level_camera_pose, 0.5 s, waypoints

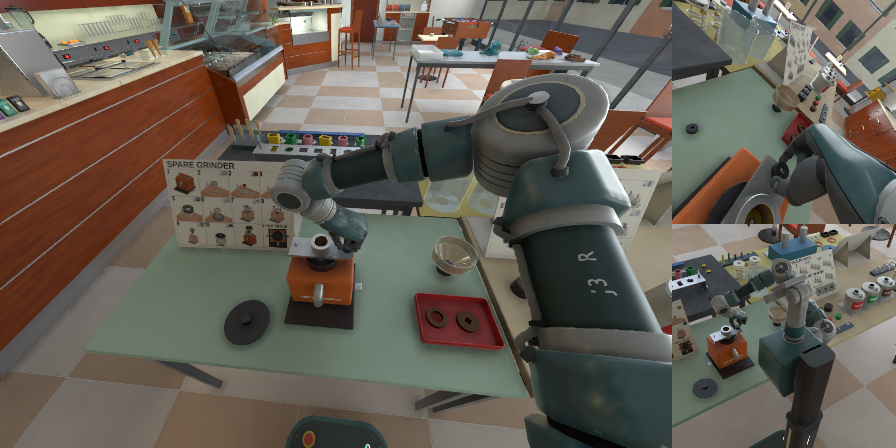R 30 435 347, 0 100 0, 100 0 6, 10, tips 15 29 124, 16 63 125, 7 45 62, -10 43 56, -22 42 51. Base. Head 6 46. Camera 637, 0 72 69, 100 0 0
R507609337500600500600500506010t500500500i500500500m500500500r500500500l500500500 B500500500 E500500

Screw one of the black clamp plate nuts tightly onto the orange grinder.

R508609337500600500593500537012t500499500i500501500l501500500
